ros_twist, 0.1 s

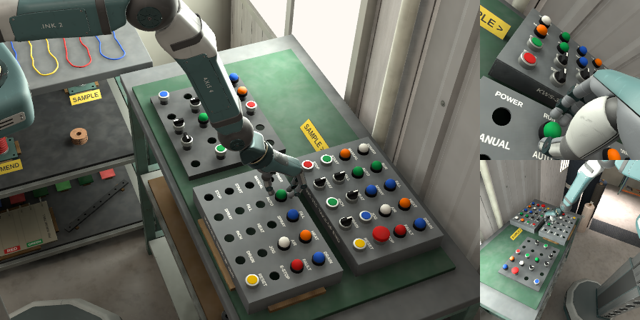R 593 -288 82, 0 0 -100, 87 -50 0, 28, tips 16 24 124, 21 66 125, 4 67 126. Camera -113 -1072 1276, 41 56 -72, 82 -58 2

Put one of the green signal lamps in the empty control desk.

twist: {linear: {x: 0.013, y: 0.070, z: 0.132}, angular: {x: -0.01, y: 0.00, z: 0.08}}
gripper: {position: 0.040}
thumb: {thumb_x: 0.000, thumb_y: 0.000, thumb_z: 0.000}
index: {index_x: 0.000, index_y: 0.000, index_z: 0.000}
middle: {middle_x: 0.000, middle_y: 0.000, middle_z: 0.000}
